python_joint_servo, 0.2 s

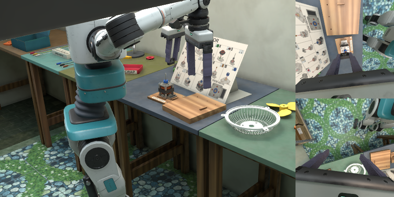R joints 0 111 17 118 -63 95 -148, 330 -386 319, 0 0 -100, 0 100 0, 128. L joints 111 31 -108 105 -72 92 5, 406 164 219, -10 19 -98, -90 -44 1, 36. Torso joints 402. Base. Camera -111 -1522 771, 21 90 -39, 97 -25 -6
right.servo_j([0.009, 1.934, 0.304, 2.052, -1.104, 1.660, -2.586])
right.gripper.move(0.128)
left.servo_j([1.942, 0.545, -1.880, 1.830, -1.264, 1.601, 0.087])
left.gripper.move(0.036)
torso.move(0.402)
base.move(0.000, 0.000, 0.000)

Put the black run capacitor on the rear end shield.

right.servo_j([0.007, 1.935, 0.304, 2.052, -1.104, 1.660, -2.586])
left.servo_j([1.890, 0.538, -1.907, 1.841, -1.318, 1.554, 0.106])
left.gripper.move(0.000)
